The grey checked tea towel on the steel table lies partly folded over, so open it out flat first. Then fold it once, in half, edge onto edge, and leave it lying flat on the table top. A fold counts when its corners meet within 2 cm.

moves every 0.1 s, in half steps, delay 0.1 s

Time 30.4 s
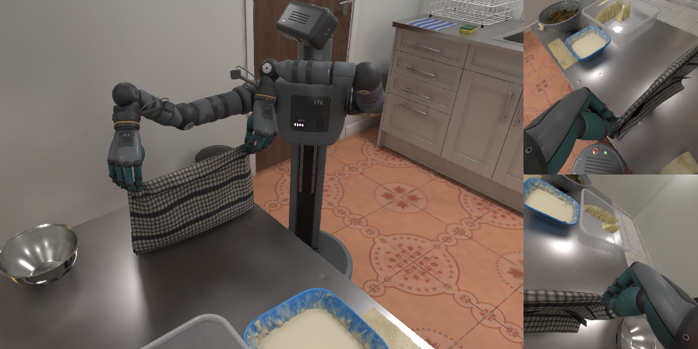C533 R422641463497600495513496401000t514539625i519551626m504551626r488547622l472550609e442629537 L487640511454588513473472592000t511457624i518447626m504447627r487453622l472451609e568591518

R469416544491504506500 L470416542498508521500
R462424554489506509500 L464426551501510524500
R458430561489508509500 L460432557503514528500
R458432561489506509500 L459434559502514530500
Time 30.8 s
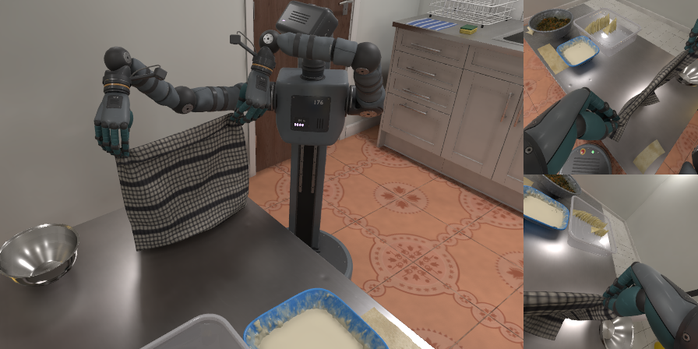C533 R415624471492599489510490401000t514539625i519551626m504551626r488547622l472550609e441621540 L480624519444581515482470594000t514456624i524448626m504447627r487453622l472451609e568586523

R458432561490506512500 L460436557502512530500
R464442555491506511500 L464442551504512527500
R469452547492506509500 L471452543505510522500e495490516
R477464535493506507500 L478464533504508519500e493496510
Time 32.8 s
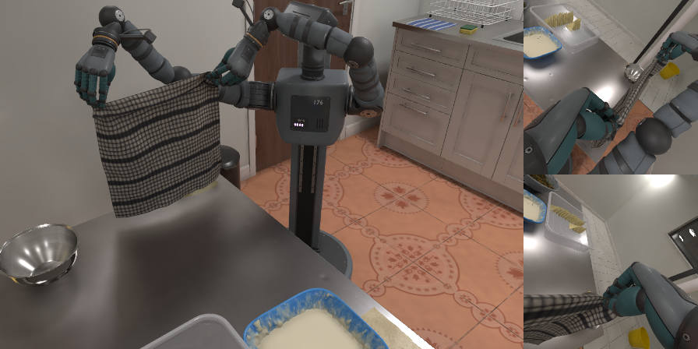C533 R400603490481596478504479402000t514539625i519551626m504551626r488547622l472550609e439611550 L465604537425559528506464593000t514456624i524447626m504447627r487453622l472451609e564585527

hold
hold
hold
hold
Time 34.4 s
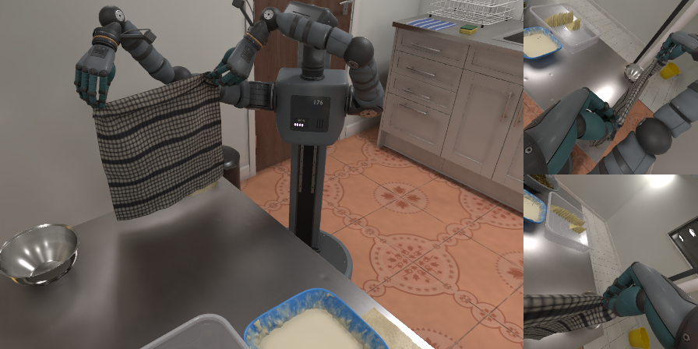C533 R400603490481596478504479402000t514539625i519551626m504551626r488547622l472550609e439611550 L465604537425559528506464593000t514456624i524447626m504447627r487453622l472451609e564585527

hold
hold
hold
hold
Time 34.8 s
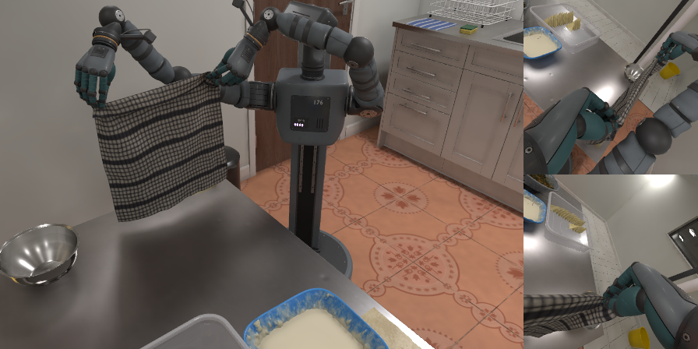C533 R400603490481596478504479402000t514539625i519551626m504551626r488547622l472550609e439611550 L465604537425559528506464593000t514456624i524447626m504447627r487453622l472451609e564585527

hold
hold
hold
hold
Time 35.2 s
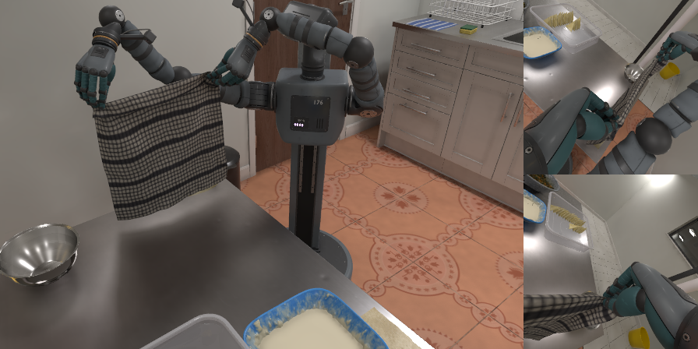C533 R400603490481596478504479402000t514539625i519551626m504551626r488547622l472550609e439611550 L465604537425559528506464593000t514456624i524447626m504447627r487453622l472451609e564585527

hold
hold
hold
hold
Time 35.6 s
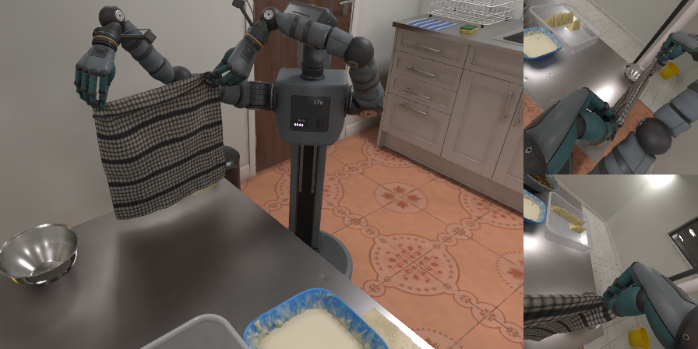C533 R400603490481596478504479402000t514539625i519551626m504551626r488547622l472550609e439611550 L465604537425559528506464593000t514456624i524447626m504447627r487453622l472451609e564585527

hold
hold
hold
hold
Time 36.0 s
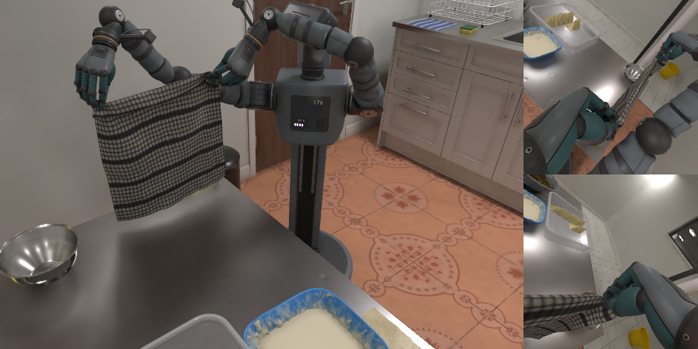C533 R400603490481596478504479402000t514539625i519551626m504551626r488547622l472550609e439611550 L465604537425559528506464593000t514456624i524447626m504447627r487453622l472451609e564585527

hold
hold
hold
R507524490506498499500 L512522496501500496500
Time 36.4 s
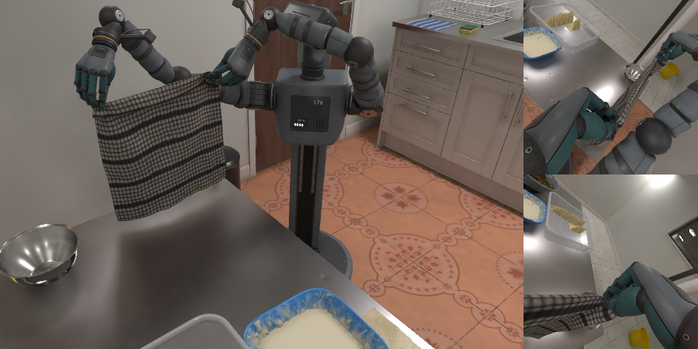C533 R400603490481596478504479402000t514539625i519551626m504551626r488547622l472550609e439611550 L465604537425559528506464593000t514456624i524447626m504447627r487453622l472451609e564585527

R510548481511496495500 L519546489501498491500
R515568469514494490500 L524568478500494486500e509506487
R524582463515492488500 L529580471500492481500e515492503
R533582457511492491500 L536580464500492478500e519482515
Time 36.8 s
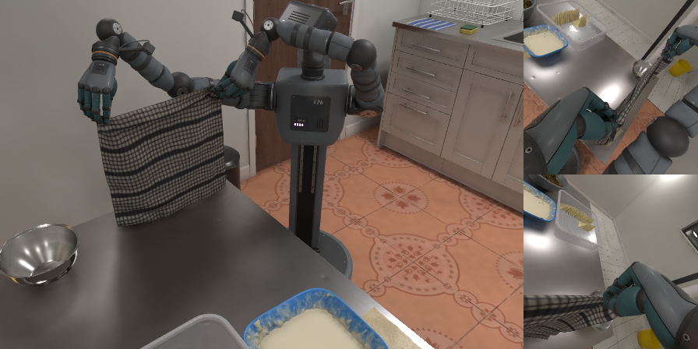C533 R403615485487598486507487401000t514539625i519551626m504551626r488547622l472550609e439614547 L468615534429565527501463593000t514456624i524447626m504447627r487453622l472451609e566586524

R539576452507494493500 L544574455497490476500e517486511
R544572445505496496500 L547570450498488474500e508500496
R546572442505498496500 L547568447498488474500e501516477
R545574443505498496500 L547570447498490474500
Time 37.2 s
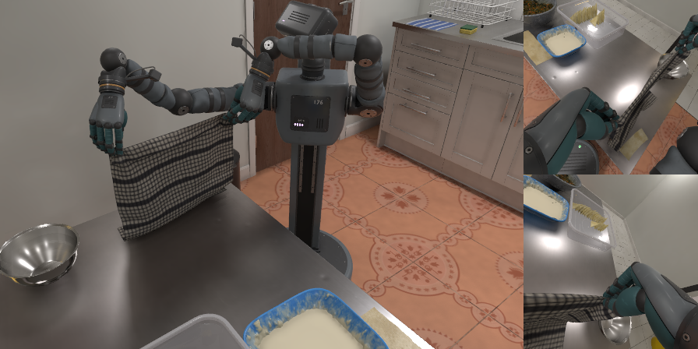C533 R412633473492599493510493401000t514539625i519551626m504551626r488547622l472550609e439628542 L478633522441578520485465593000t514456624i524447626m504447627r487453622l472451609e570584524

R546572444503496495500 L547572447496490473500
R546570444503496495500 L547570447495490475500e494536465
R545570446505498496500 L547570450495490475500e494556448
R545572446505498496500 L547570447498488474500e491568444
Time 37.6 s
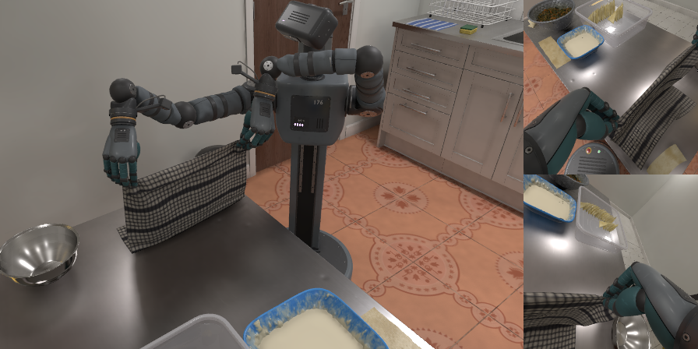C533 R422648461496600496513497401000t514539625i519551626m504551626r488547622l472550609e442635536 L488648510455588514473471592000t514456624i524447626m504447627r487453622l472451609e569592517

R546574444503496495500 L547570447498488474500e491572448
R546572444 L547570447495490475500e493568457
R546568444497500498500 L548568445492490476500e495566463
R548564445489502498500 L551564445489490476500e498568467
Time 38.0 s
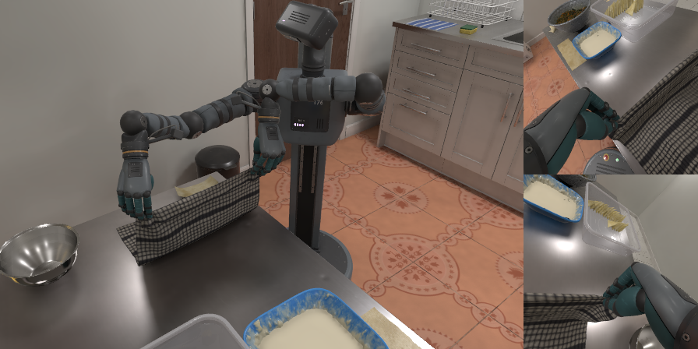C533 R431663448499600497514498401000t514539625i519551626m504551626r488547622l472550609e448640530 L497663497470595508461480590000t515456624i524447626m504447627r487453622l472451609e568606507

R552562443482504498500 L552562443487490477500e503566471
R552558443479506498500 L553560442487492477500e504560476
R552558443478508497500 L553558442487492477500e504566479
R553558442477508499500 L553560442487492477500e507562483
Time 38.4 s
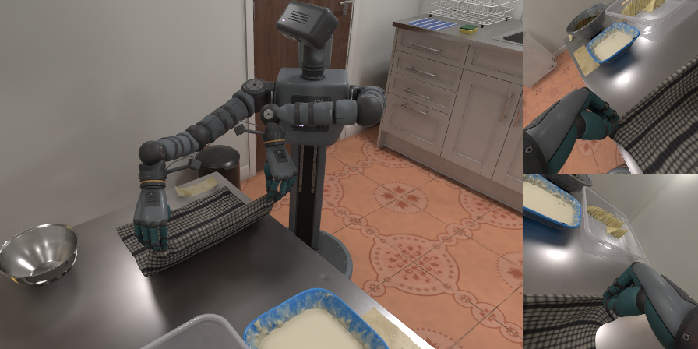C533 R441675437500599486511486402000t514539625i519551626m504551626r488547622l472550609e451648528 L506674485484599499455493589000t515456624i524447626m504447627r487453622l472451609e569616503

R550558442477506499500 L553560442485492478500
R547554447478506500500 L551556445485492478500
R544550452481506500500 L547552450487494480500
R540544457481506500500 L541548455489494481500e495536497
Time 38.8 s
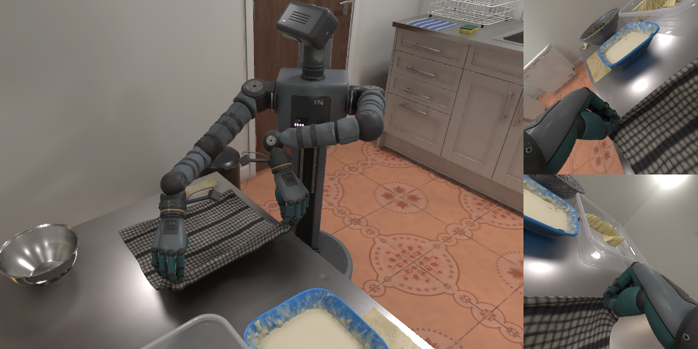C533 R452688422500595469506469405000t514539625i519551626m504551626r488547622l472550609e461658524 L518687471501599488450511586000t515456624i524447626m504447627r487453622l472451609e570626500

R537542462483506501500 L538544460489494483500e501548496
R525544476486506503500 L529546474493496488500e505550496
R514542490488508504500 L520548487497498493500
R507538500491508506500 L511542498
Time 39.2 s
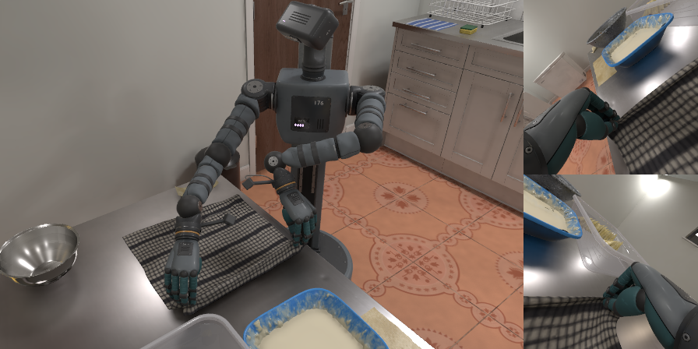C533 R458698415497591459502459409000t514539625i519551626m504551626r488547622l472550609e467661522 L523697464509598483448519583000t515456624i524447626m504447627r487453622l472451609e570635499

R502532504493508507500 L508536503e502534501
R500524507 L507532504e499536502
R499520509 L506530506e501534503
L504520508
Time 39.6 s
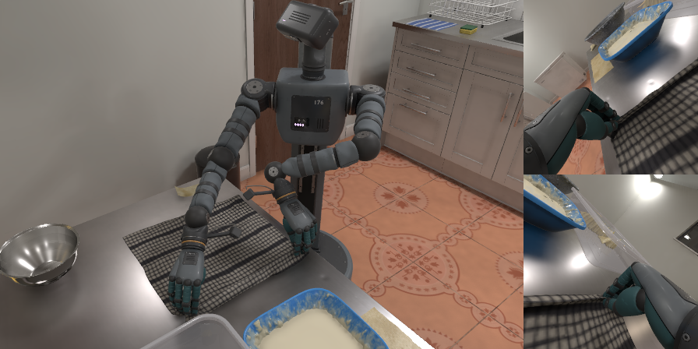C533 R458704415493590457500457410000t514539625i519551626m504551626r488547622l472550609e469664523 L523703464509598483448519583000t515456624i524447626m504447627r487453622l472451609e570641500

R500502507
L507504504
hold
hold
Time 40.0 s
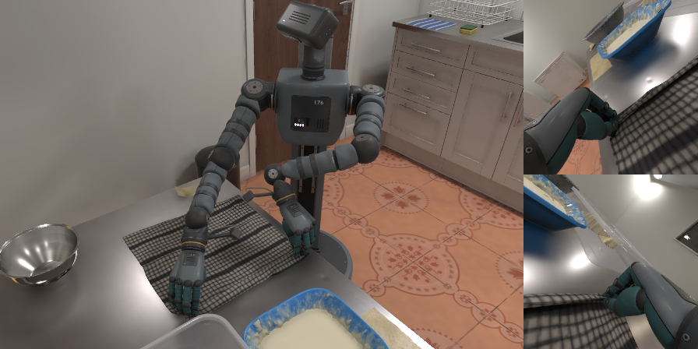C533 R458704415493590456500456410000t514539625i519551626m504551626r488547622l472550609e469665523 L523704464509598483448519583000t515456624i524447626m504447627r487453622l472451609e570642500

hold
hold
hold
hold
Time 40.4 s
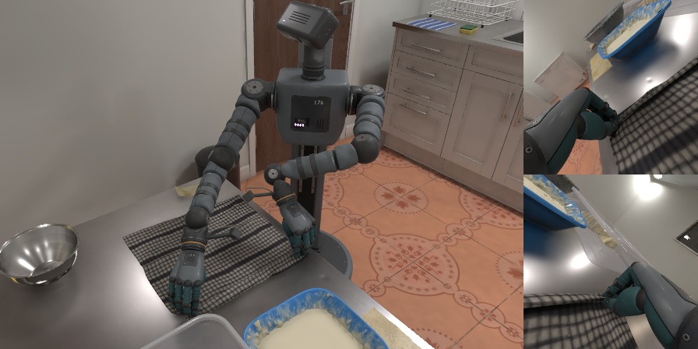C533 R458704415493590456500456410000t514539625i519551626m504551626r488547622l472550609e469665523 L523704464509598483448519583000t515456624i524447626m504447627r487453622l472451609e570642500

hold
hold
hold
hold
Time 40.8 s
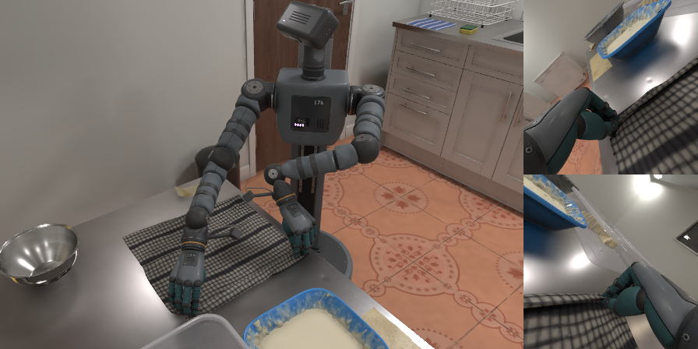C533 R458704415493590456500456410000t514539625i519551626m504551626r488547622l472550609e469665523 L523704464509598483448519583000t515456624i524447626m504447627r487453622l472451609e570642500

hold
hold
R497498508 L507500504
R494476513507496497500 L503478509502500501500
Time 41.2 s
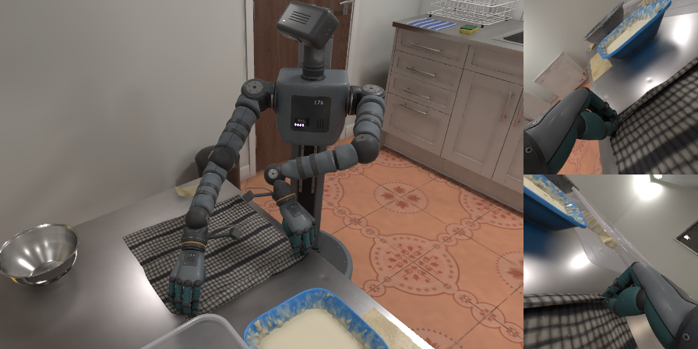C533 R458704415493590457500457410000t514539625i519551626m504551626r488547622l472550609e469665523 L523703464509598483448519583000t515456624i524447626m504447627r487453622l472451609e570642500

R490448519513492494500 L498452518505500503500
R483422529518490495500 L490430529508502506500
R472412542522488495500 L482420538509504508500
R462414554524490497500e485466497 L472422549510506514500e498438503
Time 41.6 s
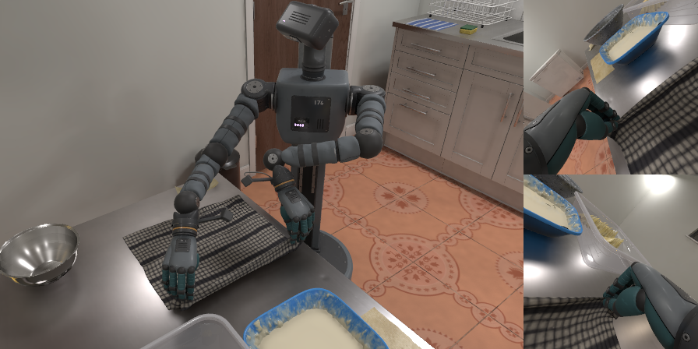C533 R454690421499595469505469405000t514539625i519551626m504551626r488547622l472550609e462658524 L519689469504599488449513585000t515456624i524447626m504447627r487453622l472451609e571635499

R455424561522492500500e459454511 L465430556512506518500e493424507
R454432566522494500500 L462434561512508518500e492444509
R448432568522496500500 L459436562512508518500e492464509
R453430565520496499500 L459436562511508519500e491462511
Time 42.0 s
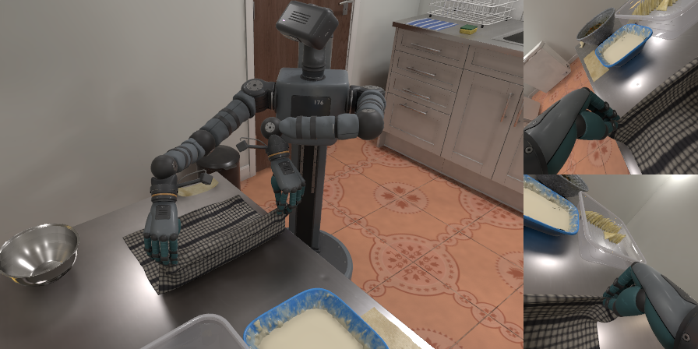C533 R443674434500599484510484402000t514539625i519551626m504551626r488547622l472550609e453649527 L509674482490599496453498588000t515456624i524447626m504447627r487453622l472451609e570622501

R453430565521496502500 L460436560511508519500e491444518
R451432566519496500500 L460436560511508519500e493438522
R451434566516496501500 L460436560510510521500e493442524
R453432567509500501500 L461436558506512521500e497442527
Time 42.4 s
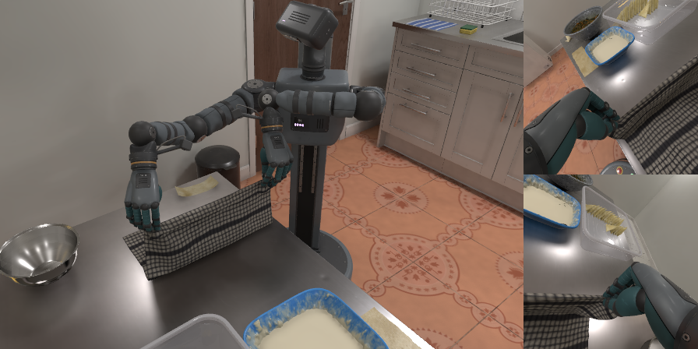C533 R432660448500600497513497401000t514539625i519551626m504551626r488547622l472550609e448638529 L499660495474597505460485590000t515456624i524447626m504447627r487453622l472451609e568609506

R454432570503504502500 L463434557503512521500e499444531
R454432570499504502500 L465434556500512522500e502446533
R453432567499504502500 L464436555499512523500e502450533
R453430567499504502500 L465436553499514523500e500462526
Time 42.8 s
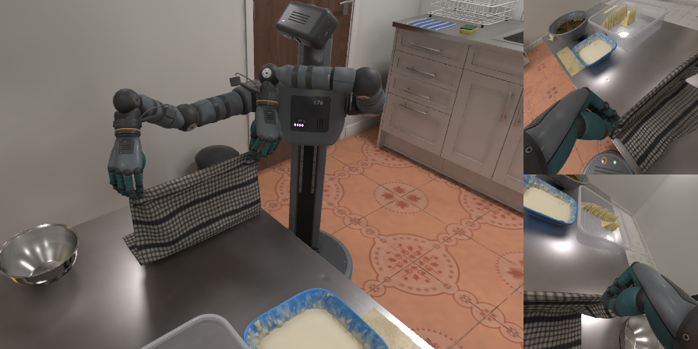C533 R423647460499600497510497401000t514539625i519551626m504551626r488547622l472550609e443634535 L491647506462592508470479593000t515456624i524447626m504447627r487453622l472451609e568599511

R453432567499506502500 L465436553500514522500e497476519
R453432567499506502500 L465434553500512522500
R455432568499506502500 L464434551499512523500
R458428563495508504500 L467430546498514521500
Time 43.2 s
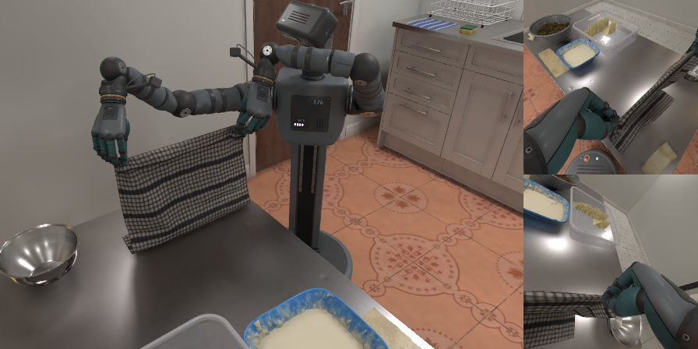C533 R412632474498600496506496400000t514539625i519551626m504551626r488547622l472550609e440626541 L481632517448584512483476595000t514456624i524447626m504447627r487453622l472451609e567592517

R463424557490510508500 L472424539496516517500
R471426548489510509500 L479426532496514514500
R479432539491510511500 L486432522497512512500
R488442526491508511500 L493442514496508509500
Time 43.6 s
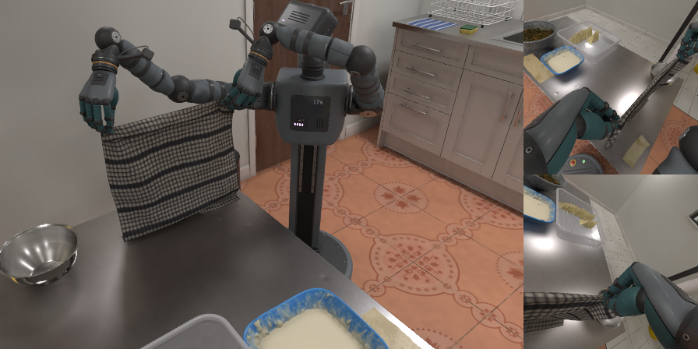C533 R403614486491599488498488401000t514539625i519551626m504551626r488547622l472550609e439614547 L474615526439578517497477597000t514456624i524447626m504447627r487453622l472451609e565588522

R496454514492506509500 L498454511496504509500
R498470511493502507500 L494472513501502510500
R499486509497498505500 L492484516505502511500
R497492508497496505500 L491492518508502510500
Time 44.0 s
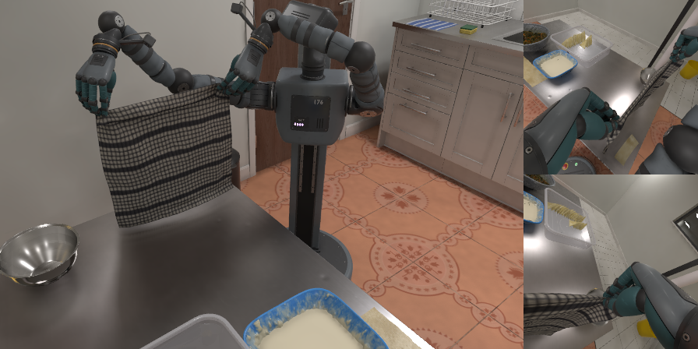C533 R402607488486598484497483401000t514539625i519551626m504551626r488547622l472550609e440611548 L472608529435573519501476597000t514456624i524447626m504447627r487453622l472451609e564587523

R497492508497496505500 L492494519509500511500
R499494509497496505500 L491494521509500511500
R499494509499496504500 L491492521508502510500e496500502
R497494508499496504500 L492494519508502510500
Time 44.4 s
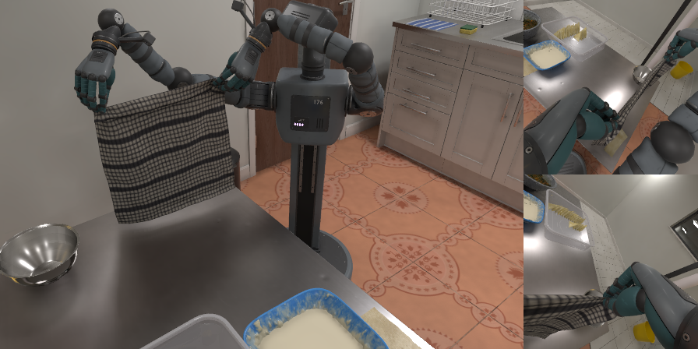C533 R400606489484597482501482402000t514539625i519551626m504551626r488547622l472550609e439611549 L469606533430567525504469595000t514456624i524447626m504447627r487453622l472451609e564587524

R500492507497496505500 L492494519508500510500
R500494507497496505500 L491494521509500511500
R497494508497496505500 L492494519508500510500
L497496512
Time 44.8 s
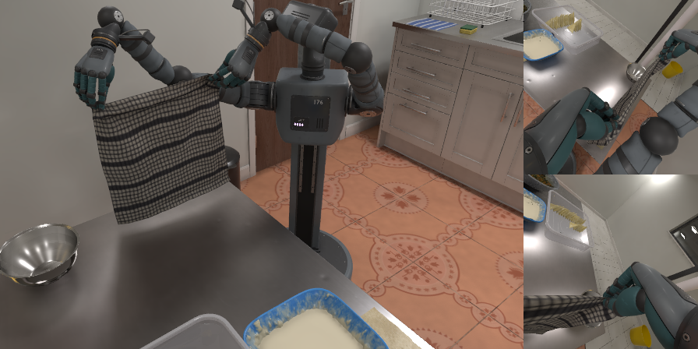C533 R400604490481596480504480402000t514539625i519551626m504551626r488547622l472550609e439610549 L466605537426561528506464593000t514456624i524447627m504447627r487453622l472451609e563587524

L501498506501502503500
hold
hold
hold
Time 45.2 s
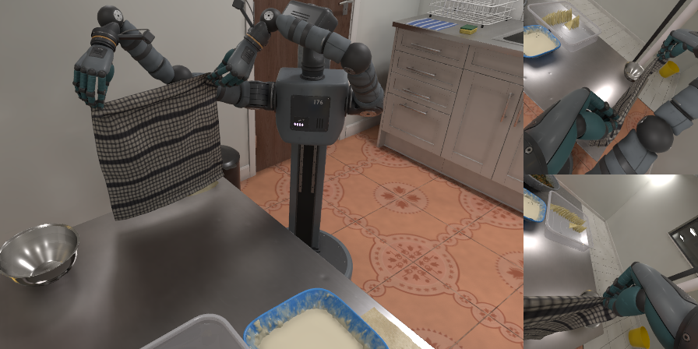C533 R399604490481596479504479402000t514539625i519551626m504551626r488547622l472550609e439610550 L465604538425559530507463593000t514456624i524447627m504447627r487453622l472451609e563588524

hold
hold
hold
hold
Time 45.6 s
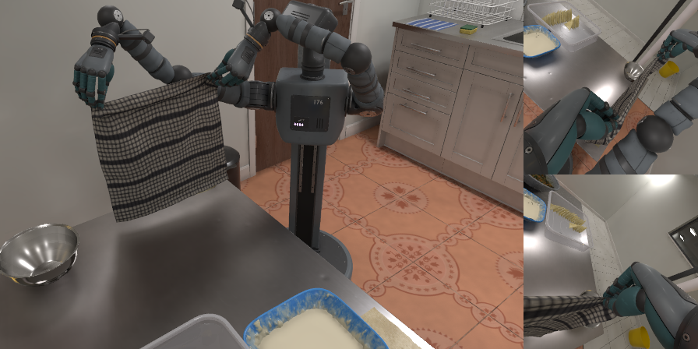C533 R399604490481596479504479402000t514539625i519551626m504551626r488547622l472550609e439610550 L465604538425559530507463593000t514456624i524447627m504447627r487453622l472451609e563588524

hold
hold
hold
hold
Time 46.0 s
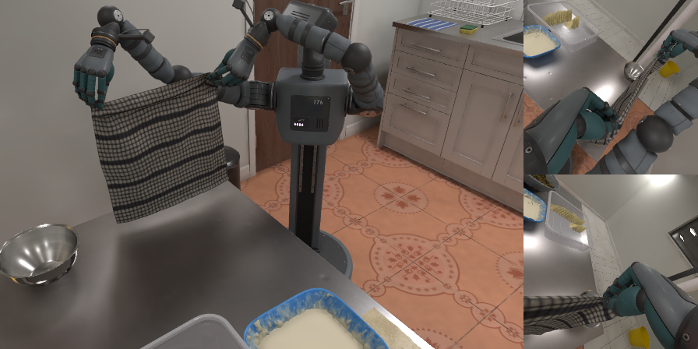C533 R399604490481596479504479402000t514539625i519551626m504551626r488547622l472550609e439610550 L465604538425559530507463593000t514456624i524447627m504447627r487453622l472451609e563588524

hold
hold
hold
hold
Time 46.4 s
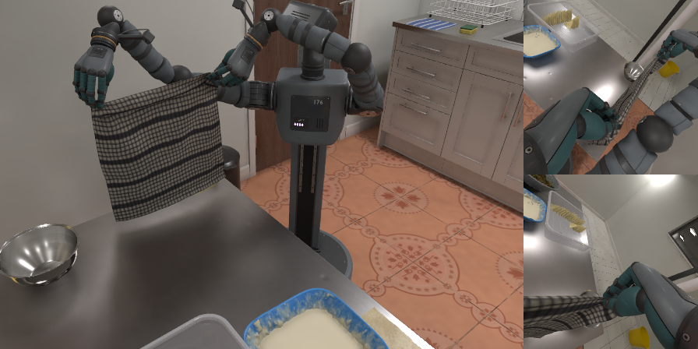C533 R399604490481596479504479402000t514539625i519551626m504551626r488547622l472550609e439610550 L465604538425559530507463593000t514456624i524447627m504447627r487453622l472451609e563588524

hold
hold
hold
hold
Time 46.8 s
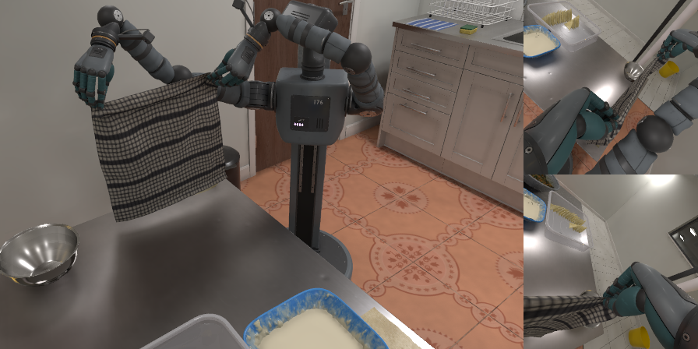C533 R399604490481596479504479402000t514539625i519551626m504551626r488547622l472550609e439610550 L465604538425559530507463593000t514456624i524447627m504447627r487453622l472451609e563588524

hold
hold
hold
hold
hold
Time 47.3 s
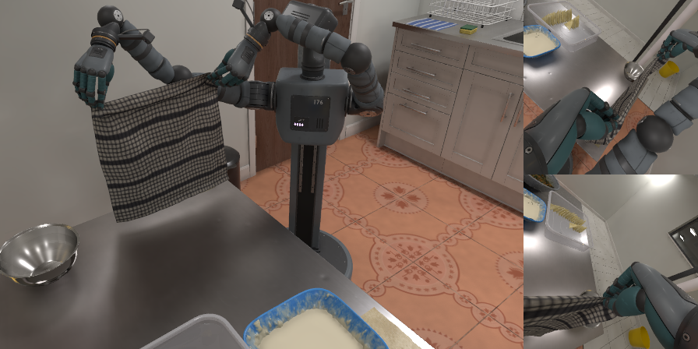C533 R399604490481596479504479402000t514539625i519551626m504551626r488547622l472550609e439610550 L465604538425559530507463593000t514456624i524447627m504447627r487453622l472451609e563588524

hold
hold
hold
hold
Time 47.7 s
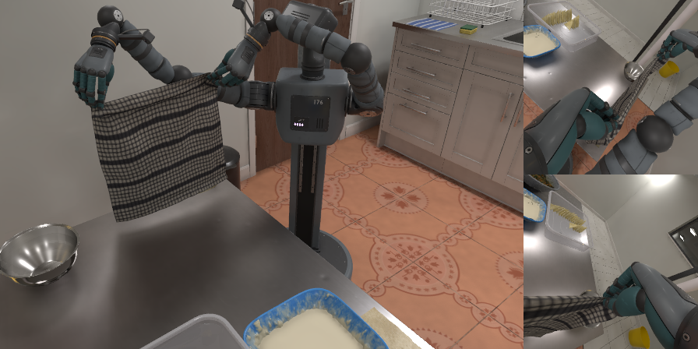C533 R399604490481596479504479402000t514539625i519551626m504551626r488547622l472550609e439610550 L465604538425559530507463593000t514456624i524447627m504447627r487453622l472451609e563588524

hold
hold
hold
R503498502 L506496502
R504478501495502504500 L507478500498498503500e506488513
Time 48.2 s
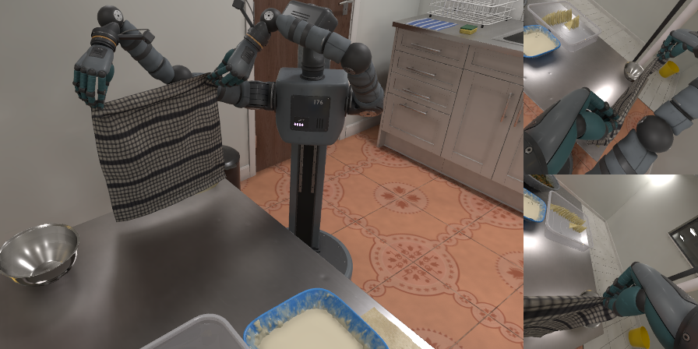C533 R399604490481596479504479402000t514539625i519551626m504551626r488547622l472550609e439610550 L465604538425559530507463593000t514456624i524447627m504447627r487453622l472451609e563588524

R507458497490504508500 L507456500494498506500e511474527
R509450497489506509500 L508446498493498507500i495517493e513472530
R509454497489506509500 L509450497493500507500e514476526
R507472493492504504500 L513470492493498503500e512484518
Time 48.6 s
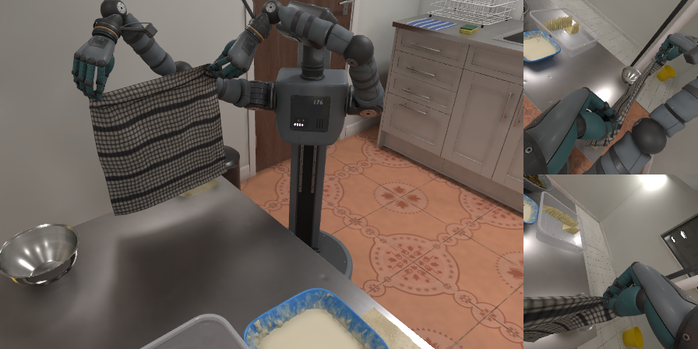C533 R400595489475593474502473404000t514539625i519551626m504551626r488547622l472550609e442606550 L466596538422557527507466594000t513455624i520445627m504447627r487453622l472451609e566582530

R510494488497500501500 L515492488495496497500e508488513
R513516484502496497500 L515512484497496491500e508490510
R515532481506494494500 L517528482498494489500e508490510
R517548478511494491500 L520544480500492486500e507494507
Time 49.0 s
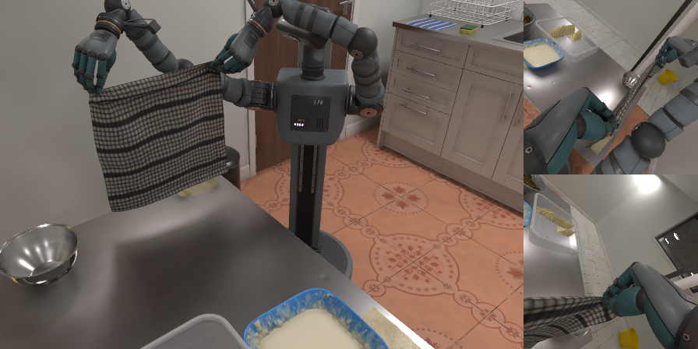C533 R402595486476593473503473404000t514539625i519551626m504551626r488547622l472550609e442606548 L468595535424561523504469595000t513456624i517444627m504447627r487453622l472451609e568579533

R521560476514492490500 L525556476500492481500e504500498
R523568472515490488500 L528566473500492478500
R523574469516492487500 L529572471500490478500
R525574469515492488500 L529572471500490481500
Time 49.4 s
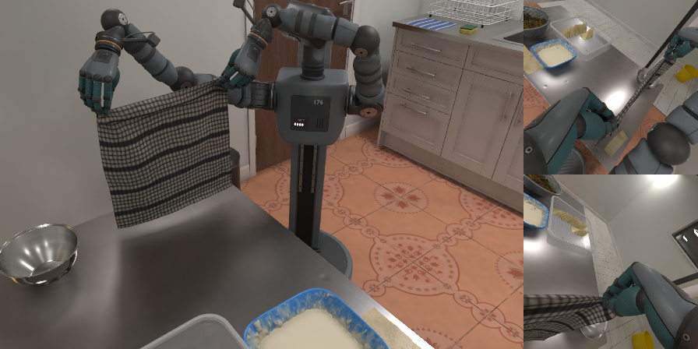C533 R407608481486597482507483402000t514539625i519551626m504551626r488547622l472550609e442612544 L472609529432571519494468595000t513456624i517444627m504447627r487453622l472451609e569580531

R526566472513492492500 L526564472498492484500e501506491
R518540483 L519540482e502500501
R508514496501498498500 L511514495498498496500
hold
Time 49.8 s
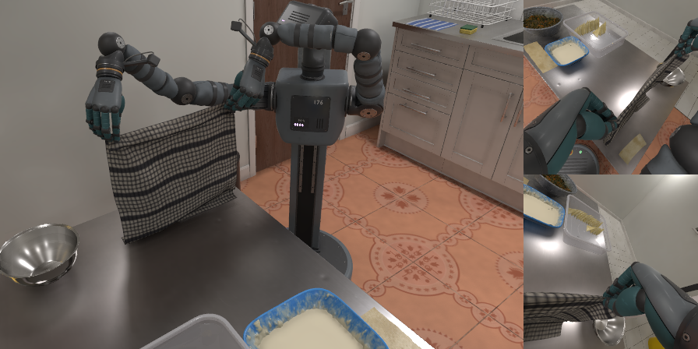C533 R410620475491599489510490401000t514539625i519551626m504551626r488547622l472550609e442616541 L476620524438576516487470594000t513456624i517444627m504447627r487453622l472451609e570580530

L504500501
hold
hold
hold
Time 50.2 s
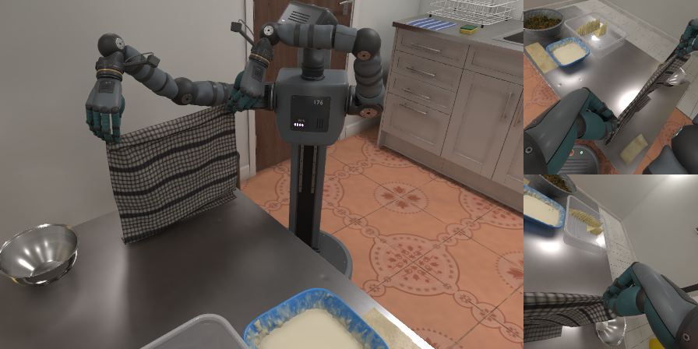C533 R410620476492599489510490401000t514539625i519551626m504551626r488547622l472550609e442616541 L476620524438577516487470595000t513456624i517444627m504447627r487453622l472451609e569580531

hold
hold
hold
hold
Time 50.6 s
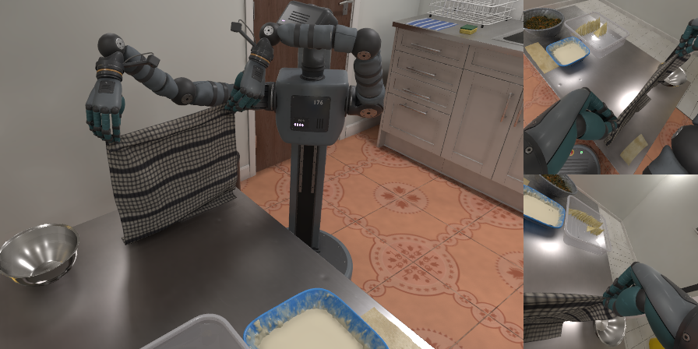C533 R410620475492599489510490401000t514539625i519551626m504551626r488547622l472550609e442616541 L476620524438577516487470594000t513456624i517444627m504447627r487453622l472451609e569580531

hold
hold
hold
hold
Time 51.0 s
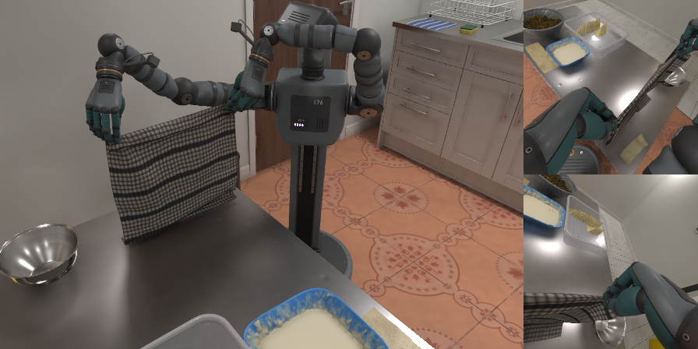C533 R410620475492599489510490401000t514539625i519551626m504551626r488547622l472550609e442616541 L476620524438577516487470594000t513456624i517444627m504447627r487453622l472451609e569580531

hold
hold
hold
hold
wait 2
